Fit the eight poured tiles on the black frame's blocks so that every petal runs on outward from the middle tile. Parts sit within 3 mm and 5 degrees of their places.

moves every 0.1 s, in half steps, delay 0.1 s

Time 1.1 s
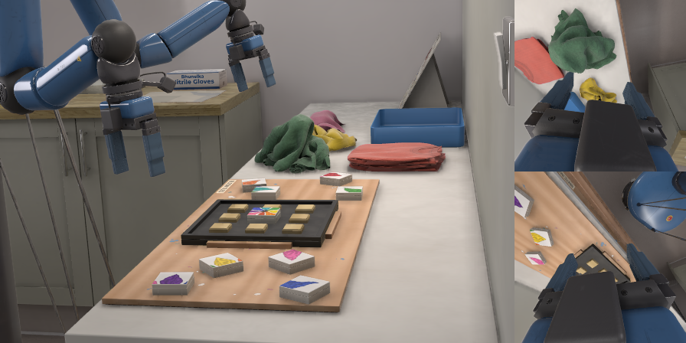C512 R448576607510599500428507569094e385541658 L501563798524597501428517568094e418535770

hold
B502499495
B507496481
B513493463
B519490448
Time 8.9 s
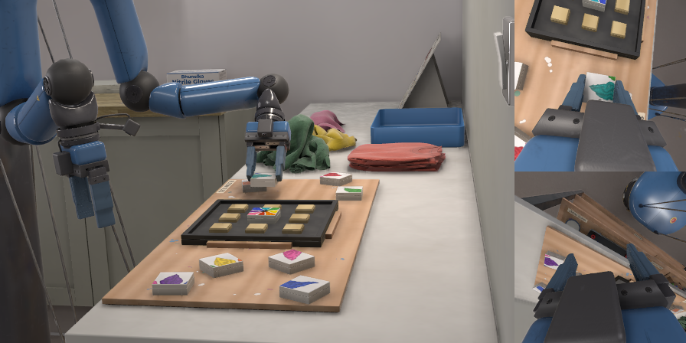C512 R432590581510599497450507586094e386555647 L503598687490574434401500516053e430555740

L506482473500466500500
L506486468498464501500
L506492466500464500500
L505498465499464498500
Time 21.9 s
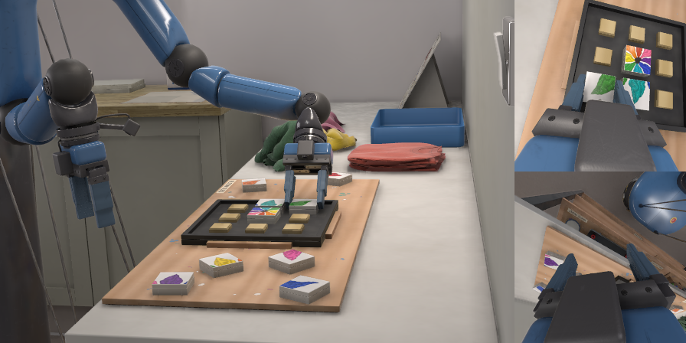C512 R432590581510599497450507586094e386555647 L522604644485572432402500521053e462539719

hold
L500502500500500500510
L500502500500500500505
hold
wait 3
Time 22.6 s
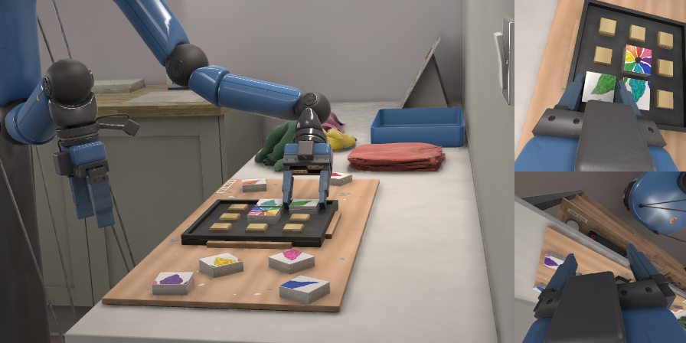C512 R432590581510599498450507586094e386555647 L522605644485572432402500521058e463539718

L500494500
L498486501
L498474501
L500462500
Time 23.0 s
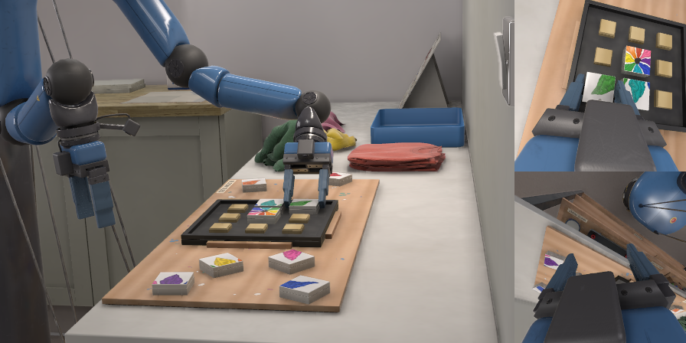C512 R432590581510599498450507586094e386555647 L522603644486572432402500521058e461540719

L502462506500496500500
L507474515500486500500
L513484532500478500512
L519490551500470500500
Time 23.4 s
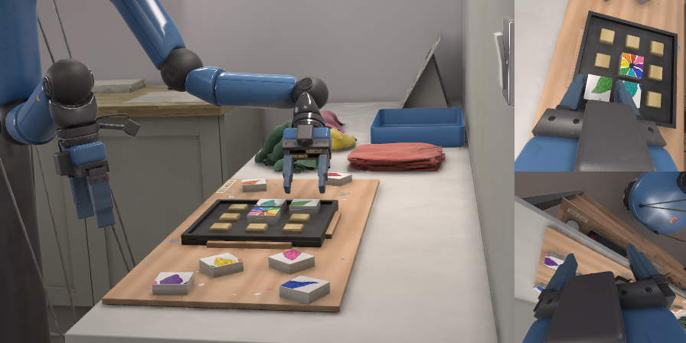C512 R432590581510599498450507586094e386555647 L523596646491572431401500514058e457543723

L525492568498466501500
L528496577498466501500
L529498581500466500500
L530500583500464500500
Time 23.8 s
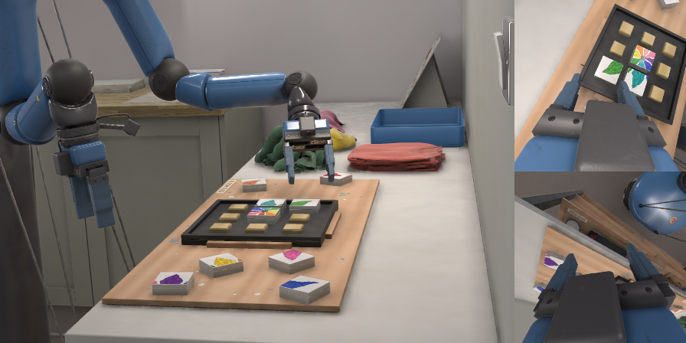C512 R432590581510599498450507586094e386555647 L529594662508572431401500489070e448549731

L530502583500464500500
L530504583500466500500
L530504583500466500500
L528504585502464499500
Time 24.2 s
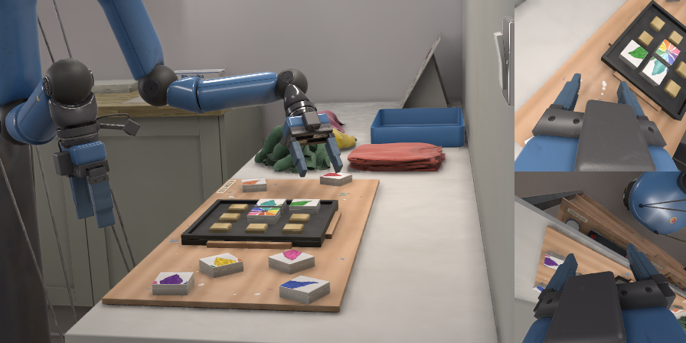C512 R432590581510599498450507586094e386555647 L535595681526572435407500462070e441552737

L528504585502464499500
L528504585500464500500
L528504583500464500500
L526504578500466500500
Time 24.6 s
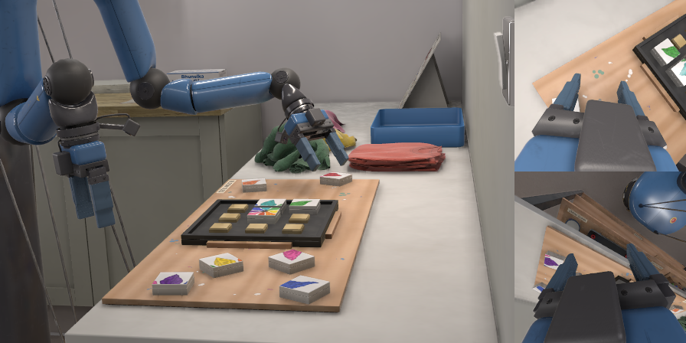C512 R432590581510599498450507586094e386555647 L542596700543572445421500438070e436553741

L522502565500468500500
L516504549502474499500
L510502530502482499500
L504500513500490500500
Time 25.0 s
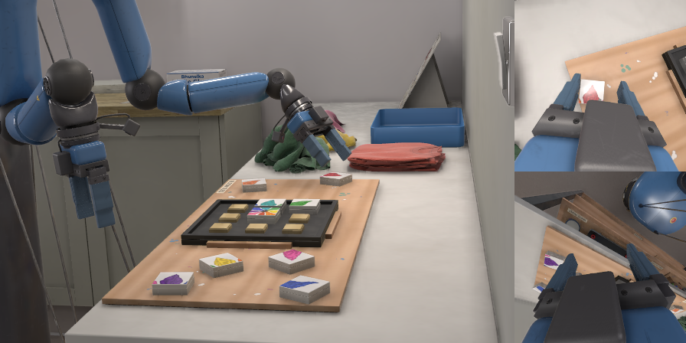C512 R432590581510599497450507586094e386555647 L546596713554572456436500423070e434554742

L501500504
hold
hold
L500516500
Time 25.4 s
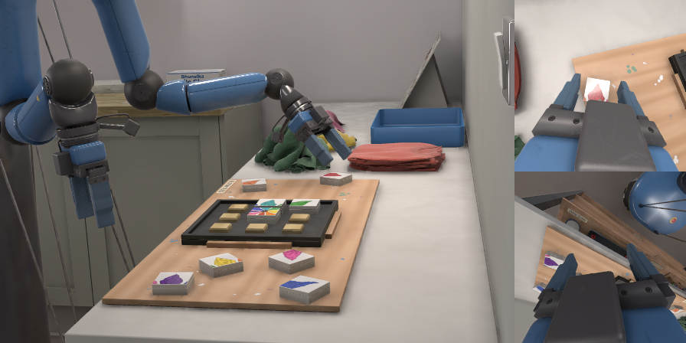C512 R432590581510599498450507586094e386555647 L546596714555572457439500421070e434554742

L503532501
L503538501
L500538500
L498530501
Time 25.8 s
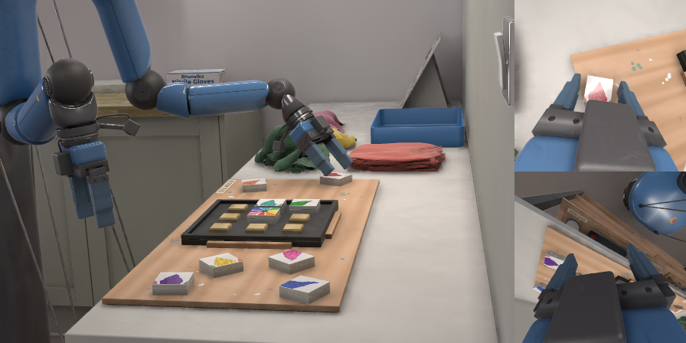C512 R432590581510599497450507586094e386555647 L547604714555572457439500421070e435554742

L498520501
L500510500
hold
hold
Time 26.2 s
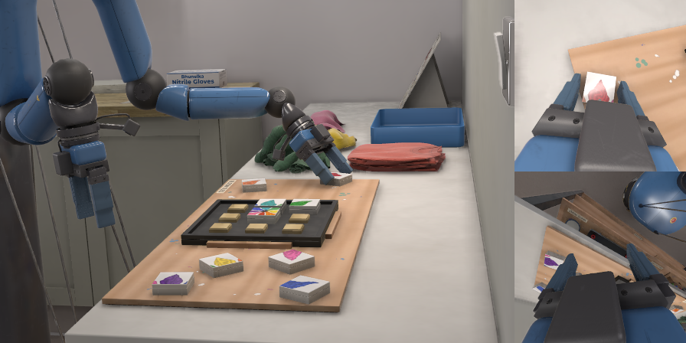C512 R432590581510599498450507586094e386555647 L547607714555572457439500421070e435554742

L500498500500500500474
hold
hold
hold
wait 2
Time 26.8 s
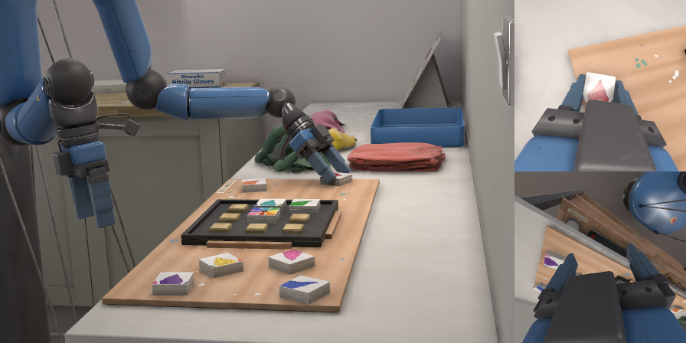C512 R432590581510599498450507586094e386555647 L547607714555572457439500421053e435554742

hold
hold
L500490500
L500480500
L498468501
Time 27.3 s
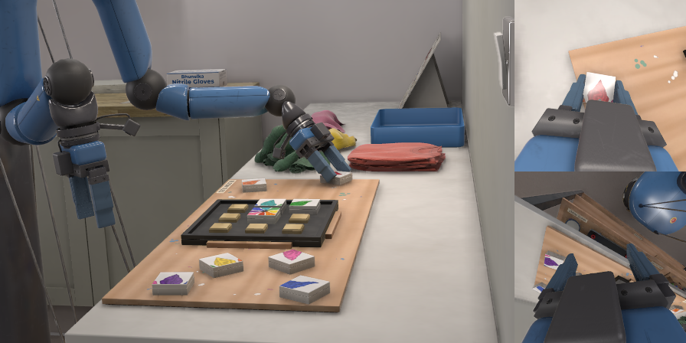C512 R432590581510599497450507586094e386555647 L547605714555572457439500421053e435554742

L497458499
L494462487500506500500
L488472470500516500500
L477478449500522500500
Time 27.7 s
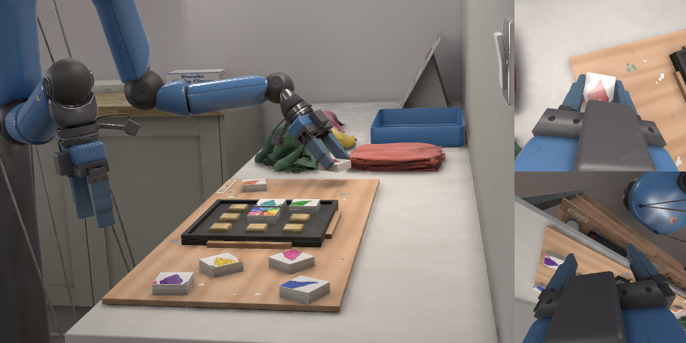C512 R432590581510599497450507586094e386555647 L545597711552572455434500425053e434554742

L468480429500526500500
L461488414500528500500
L454492406500530500500
L453496402500530500500
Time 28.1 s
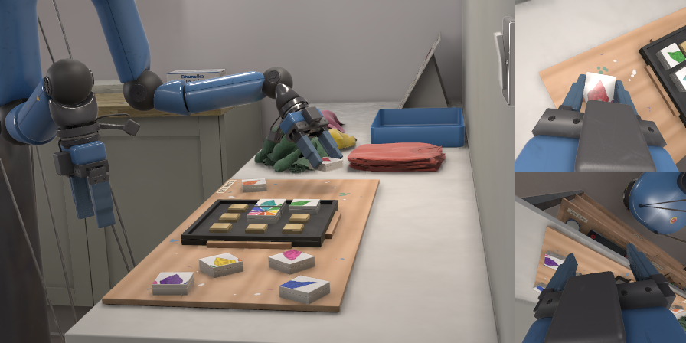C512 R432590581510599497450507586094e386555647 L537594693542572445420501440053e433554739

L453500402498528501500
L453502404498528501500
L454502406500530500500
L454502406500530500500
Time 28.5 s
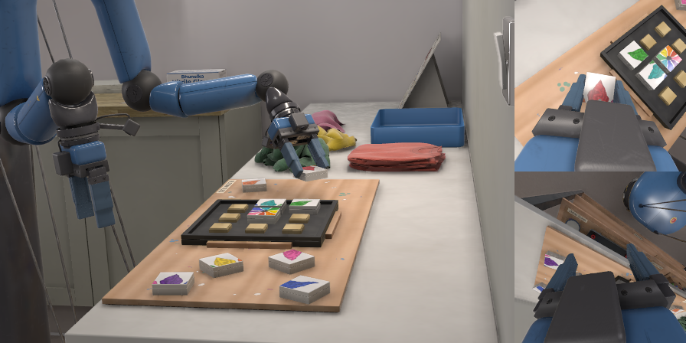C512 R432590581510599497450507586094e386555647 L526595671529572437409501459053e434554735

L454500406500528500500
L454502406500528500500
L454502406498528501500
L452502406498528501500
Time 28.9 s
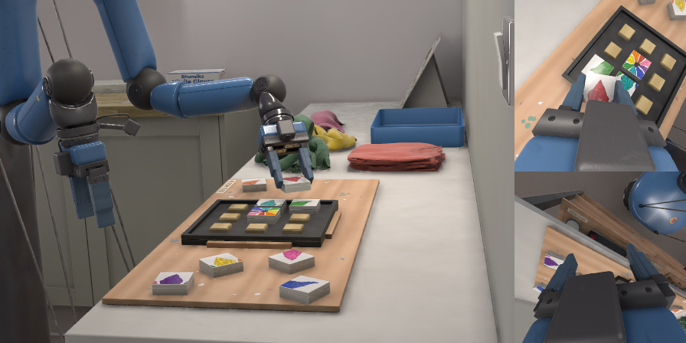C512 R432590581510599497450507586094e386555647 L516595650515572432402500479053e438552729

L452502406500528500500
L454502406500528500500
L454504408500528500500
L457504415500528500500
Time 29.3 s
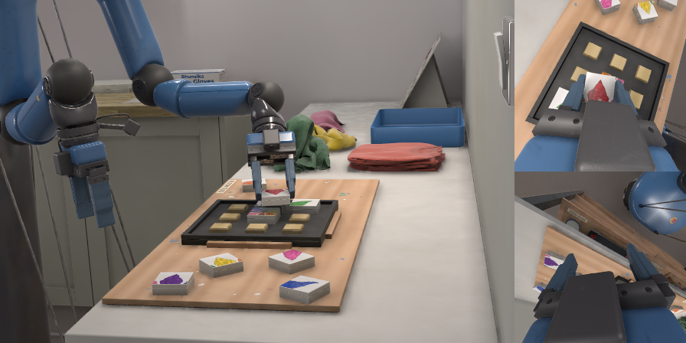C512 R432590581510599497450507586094e386555647 L506597629500572431400501501053e444548719

L460502423500528500500
L468500441500524500500
L478500459500518500500
L489500478500510500500
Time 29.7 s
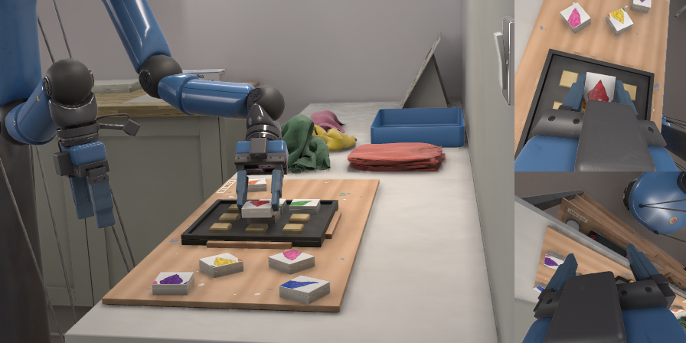C512 R432590581510599498450507586094e386555647 L498597615487572432402501519053e449543710

L496500493500504500500
L499500498498502501500
L500498500
hold
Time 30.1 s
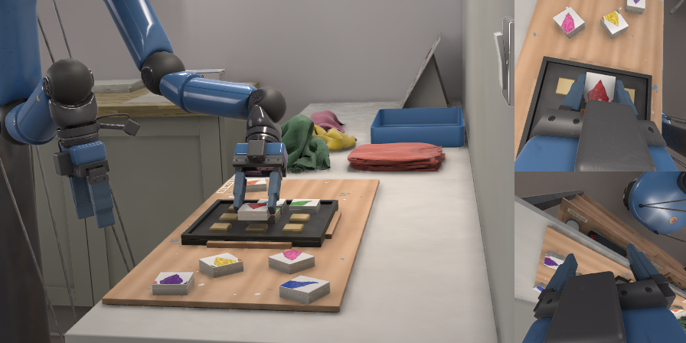C512 R432590581510599497450507586094e386555647 L498597614485572432402500522053e450542709

hold
L500510500
L501520502
L501522502
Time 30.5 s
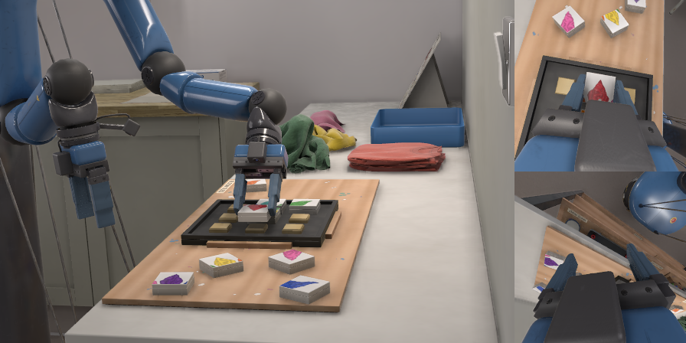C512 R432590581510599498450507586094e386555647 L498599614485572432402500522053e450542708

L501520502
L500516500
L500512500
L500510500
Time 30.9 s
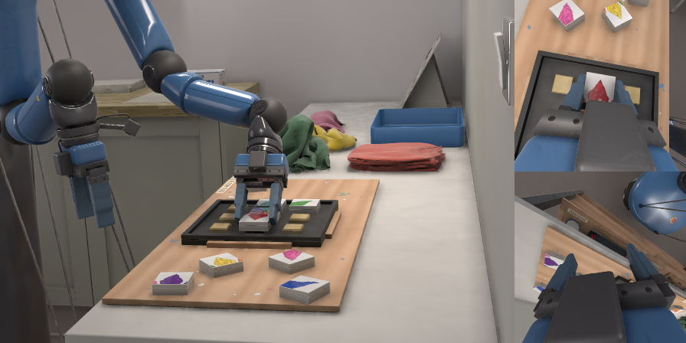C512 R432590581510599497450507586094e386555647 L498603614485572432402500521053e451541708

L500508500
L500506500
hold
hold
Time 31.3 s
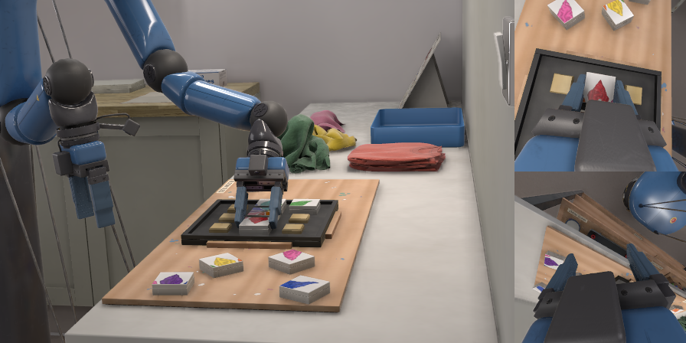C512 R432590581510599497450507586094e386555647 L498604614485572432402500521053e452540707

L500500500
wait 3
L500500500500500500510
L500500500500500500505
hold
hold
